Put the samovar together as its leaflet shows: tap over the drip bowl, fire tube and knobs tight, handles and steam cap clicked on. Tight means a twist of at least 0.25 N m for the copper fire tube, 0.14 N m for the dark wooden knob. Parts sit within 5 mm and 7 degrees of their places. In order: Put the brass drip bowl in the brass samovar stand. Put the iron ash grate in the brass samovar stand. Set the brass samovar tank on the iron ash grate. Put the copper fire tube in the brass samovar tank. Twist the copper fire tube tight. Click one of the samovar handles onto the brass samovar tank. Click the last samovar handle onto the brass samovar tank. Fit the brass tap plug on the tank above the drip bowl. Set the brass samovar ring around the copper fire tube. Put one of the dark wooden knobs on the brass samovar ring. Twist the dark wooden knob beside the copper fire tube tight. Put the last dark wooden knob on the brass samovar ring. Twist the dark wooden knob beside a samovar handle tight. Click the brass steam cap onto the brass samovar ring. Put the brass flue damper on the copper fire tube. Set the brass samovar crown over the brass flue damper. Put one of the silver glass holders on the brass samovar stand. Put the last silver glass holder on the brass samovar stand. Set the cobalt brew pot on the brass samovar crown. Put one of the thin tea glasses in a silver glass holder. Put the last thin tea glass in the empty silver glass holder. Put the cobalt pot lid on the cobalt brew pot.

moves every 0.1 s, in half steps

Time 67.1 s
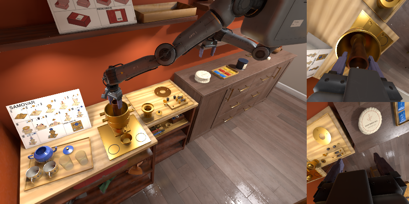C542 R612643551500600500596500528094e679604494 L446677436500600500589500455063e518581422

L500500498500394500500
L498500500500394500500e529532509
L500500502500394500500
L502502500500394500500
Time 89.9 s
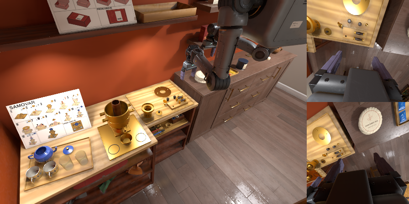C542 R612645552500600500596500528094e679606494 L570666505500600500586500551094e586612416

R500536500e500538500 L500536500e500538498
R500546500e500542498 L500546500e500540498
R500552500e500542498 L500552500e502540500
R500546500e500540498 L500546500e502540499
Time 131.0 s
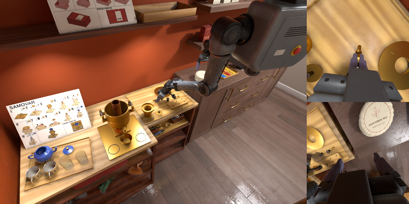C542 R612672551500600500596500528094e679634494 L515733512459590516537500593008e587641444

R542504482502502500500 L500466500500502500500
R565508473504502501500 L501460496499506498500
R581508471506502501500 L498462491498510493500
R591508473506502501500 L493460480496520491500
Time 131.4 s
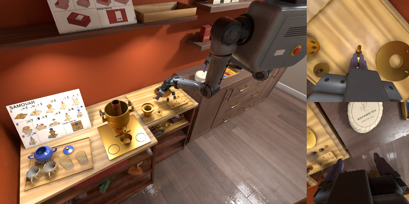C542 R628674546499600504596500527094e692639487 L515724511463591517543500590008e589641440

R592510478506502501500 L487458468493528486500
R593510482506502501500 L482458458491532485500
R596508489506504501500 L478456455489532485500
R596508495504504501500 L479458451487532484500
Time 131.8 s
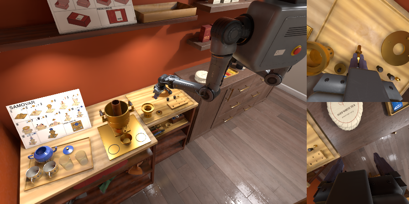C542 R649676542497600508597501525094e708641476 L511715502478596517563500578008e588641432

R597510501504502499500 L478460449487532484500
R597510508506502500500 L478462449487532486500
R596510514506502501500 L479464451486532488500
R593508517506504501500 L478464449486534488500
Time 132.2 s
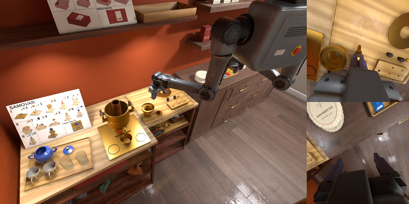C542 R670678544496599512597501523094e715640462 L506707490491599511581500559008e586641433

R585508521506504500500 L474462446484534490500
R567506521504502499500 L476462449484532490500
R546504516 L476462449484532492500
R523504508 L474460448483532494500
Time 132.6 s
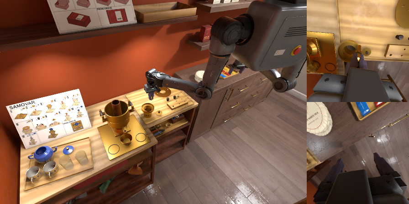C542 R684679548496599515598500522094e712640456 L501698479499600500593500537008e581641436

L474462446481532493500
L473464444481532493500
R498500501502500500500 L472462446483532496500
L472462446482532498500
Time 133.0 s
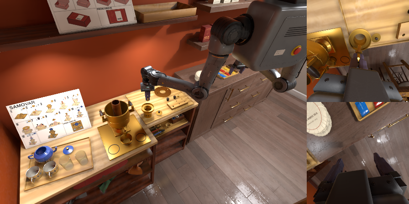C542 R684679548496599515598500522094e711640455 L495690466502599486599500513008e574641434

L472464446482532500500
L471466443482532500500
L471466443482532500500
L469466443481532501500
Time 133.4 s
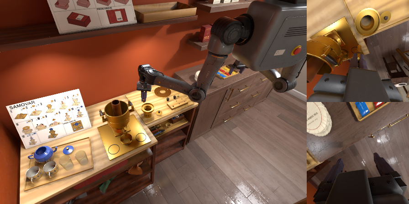C542 R684679548496599515598500522094e711640455 L488682454496596473599500487008e569640429

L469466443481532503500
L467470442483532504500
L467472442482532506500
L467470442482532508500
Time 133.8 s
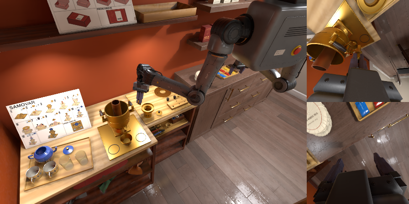C542 R684679548496599515598500522094e711640455 L481675441484591461593500463008e565639420

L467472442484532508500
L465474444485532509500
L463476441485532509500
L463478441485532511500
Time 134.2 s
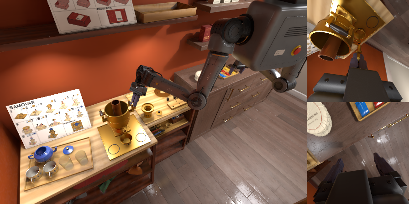C542 R684679548496599515598500522094e711640455 L473670428468584457581500441008e563635407

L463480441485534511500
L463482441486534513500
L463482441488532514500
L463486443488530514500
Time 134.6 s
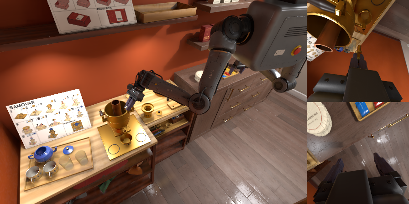C542 R684679548496599515598500522094e711640455 L465666415449576458564500423008e558622385

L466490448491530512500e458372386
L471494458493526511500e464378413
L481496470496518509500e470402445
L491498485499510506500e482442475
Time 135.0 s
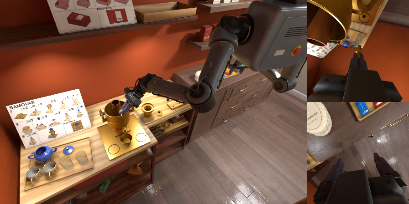C542 R684679548496599515598500522094e711640455 L460665407437569464550500413008e549597366

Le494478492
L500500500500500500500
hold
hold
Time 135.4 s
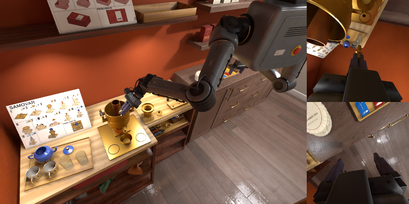C542 R684679548496599515598500522094e711640455 L459665407437569465549500413008e549594365

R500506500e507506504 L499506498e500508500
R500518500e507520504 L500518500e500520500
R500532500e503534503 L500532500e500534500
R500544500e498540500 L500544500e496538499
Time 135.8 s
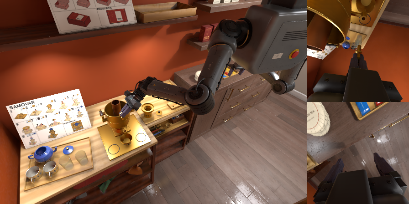C542 R684685548496599515598500522094e712644456 L459670407437569465549500413008e548598365

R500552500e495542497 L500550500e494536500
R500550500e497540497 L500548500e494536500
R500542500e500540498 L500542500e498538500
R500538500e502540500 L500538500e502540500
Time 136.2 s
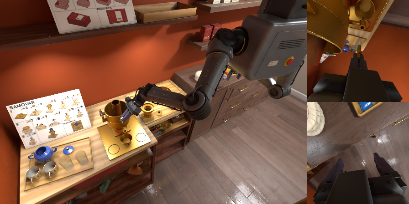C542 R684695548496599515598500522094e711653455 L459681407437569465549500413008e547607365

R500536500e502540500 L500536500e502542500
R500538500e500540500 L500538500e502542500
R500538500e500540500 L500540500e500540500
R500540500e500540500 L500540500e500540500
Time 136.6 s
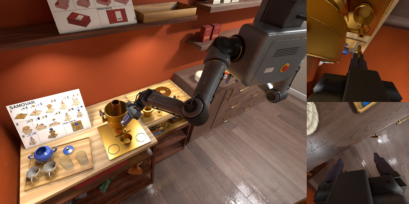C542 R684704548496599515598500522094e712662455 L459690407437569465549500413008e548616365

R500538500e502540500 L500538500e502540500
R500530500e503540503 L500530500e506544500
R500516500e505528503 L500514500e508534500
Re503510503
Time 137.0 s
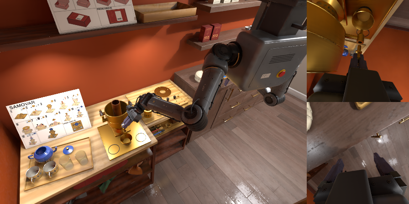C542 R684709548496599515598500522094e712670456 L459695407437569465549500413008e549625365

L500500500
hold
hold
hold
L500504500500500498500
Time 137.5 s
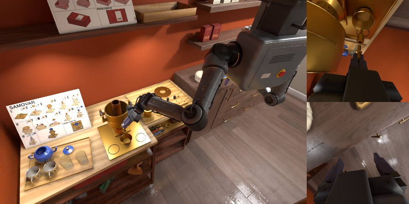C542 R684709548496599515598500522094e712670456 L459695407437569465549500413008e549624365

L500508500503500497500
L501510502
L502510500
L500510500500502498500
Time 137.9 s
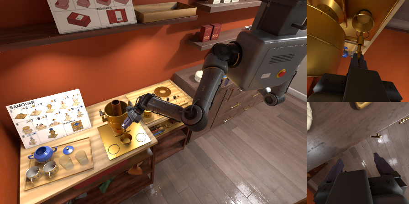C542 R684709548496599515598500522094e712670456 L460697407438571465549501413008e549625365

L498510500
L500510500500500500500
L500510500
L500510500
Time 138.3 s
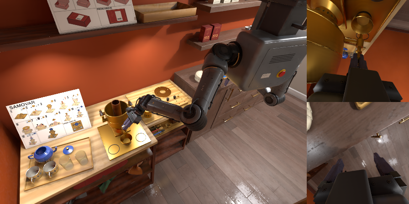C542 R684709548496599515598500522094e712670456 L460699407439571466549500413008e548625365

L500510500
L500510500
L500510500
L500510500
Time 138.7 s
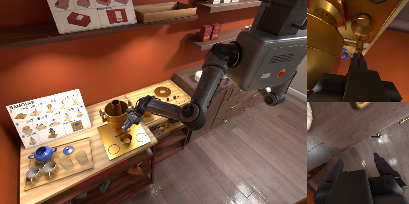C542 R684709548496599515598500522094e712670456 L460701407438571466549500413008e546624365

L500510500
L500508500
hold
hold
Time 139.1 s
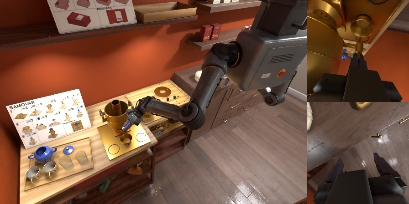C542 R684709548496599515598500522094e712670456 L460702407438571466549500413008e546623366

L500500500
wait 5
L500500500500500500521
hold
hold
